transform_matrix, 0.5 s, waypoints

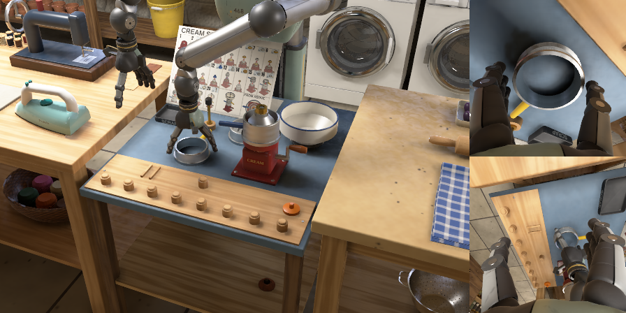R 515 -260 235, 0 0 -100, -100 8 0, 126, tips 0 -74 145, 23 72 147, 0 72 147, -23 72 147. L 448 -104 28, -1 1 -100, 55 -84 -1, 126, tips 0 76 145, 23 -74 147, 0 -74 147, -23 -74 147. Base. Camera 1735 573 1010, -76 -31 -58, -37 93 -1
right matrix: -0.084 -0.996 -0.002 0.515 -0.996 0.084 -0.001 -0.260 0.002 0.002 -1.000 0.235; gripper: 0.126; thumb: 0.000 -0.074 0.145; index: 0.023 0.072 0.147; middle: 0.000 0.072 0.147; ring: -0.023 0.072 0.147
left matrix: 0.835 0.550 -0.011 0.448 0.550 -0.835 0.008 -0.104 -0.005 -0.013 -1.000 0.028; gripper: 0.126; thumb: 0.000 0.076 0.145; index: 0.023 -0.074 0.147; middle: 0.000 -0.074 0.147; ring: -0.023 -0.074 0.147
base: 0.000 0.000 0.000

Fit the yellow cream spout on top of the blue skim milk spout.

right matrix: -0.084 -0.996 -0.002 0.516 -0.996 0.084 -0.001 -0.260 0.001 0.002 -1.000 0.236; index: 0.023 0.071 0.147
left matrix: 0.835 0.550 -0.010 0.448 0.550 -0.835 0.008 -0.104 -0.004 -0.012 -1.000 0.028; gripper: 0.103; thumb: 0.000 0.061 0.144; index: 0.023 -0.058 0.146; middle: 0.000 -0.059 0.146; ring: -0.023 -0.058 0.146
